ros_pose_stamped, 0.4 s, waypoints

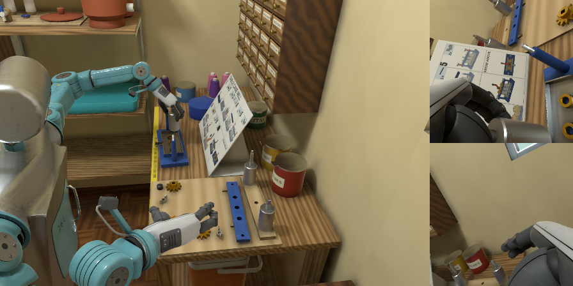R 444 -197 1148, 17 90 -40, 98 -18 2, 96, tips 15 -12 123, 21 106 124, 4 106 125. L 498 516 993, 25 23 -94, -69 72 -1, 39, tips 16 -19 124, 24 -72 126, 6 -73 125. Base. Camera 393 -677 1616, 20 82 -54, 98 -22 3
right_pose: {position: {x: 0.4436, y: -0.1970, z: 1.1479}, orientation: {x: -0.638, y: -0.541, z: -0.426, w: 0.345}}
right_gripper: {position: 0.0960}
right_thumb: {thumb_x: 0.0150, thumb_y: -0.0120, thumb_z: 0.1231}
right_index: {index_x: 0.0212, index_y: 0.1056, index_z: 0.1243}
right_middle: {middle_x: 0.0040, middle_y: 0.1063, middle_z: 0.1253}
left_pose: {position: {x: 0.4981, y: 0.5162, z: 0.9932}, orientation: {x: -0.366, y: 0.914, z: 0.061, w: 0.161}}
left_gripper: {position: 0.0385}
left_thumb: {thumb_x: 0.0155, thumb_y: -0.0190, thumb_z: 0.1245}
left_index: {index_x: 0.0243, index_y: -0.0724, index_z: 0.1256}
left_middle: {middle_x: 0.0062, middle_y: -0.0727, middle_z: 0.1253}
base: {forward: 0.0000, left: 0.0000, turn_left: 0.000}

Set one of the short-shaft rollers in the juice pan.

right_pose: {position: {x: 0.4433, y: -0.1975, z: 1.1479}, orientation: {x: -0.638, y: -0.541, z: -0.426, w: 0.345}}
left_pose: {position: {x: 0.4803, y: 0.5468, z: 0.9632}, orientation: {x: -0.368, y: 0.914, z: 0.062, w: 0.161}}
left_gripper: {position: 0.0237}
left_thumb: {thumb_x: 0.0157, thumb_y: -0.0401, thumb_z: 0.1194}
left_index: {index_x: 0.0220, index_y: -0.0605, index_z: 0.1224}
left_middle: {middle_x: 0.0061, middle_y: -0.0617, middle_z: 0.1221}
base: {forward: 0.0000, left: 0.0001, turn_left: 0.000}
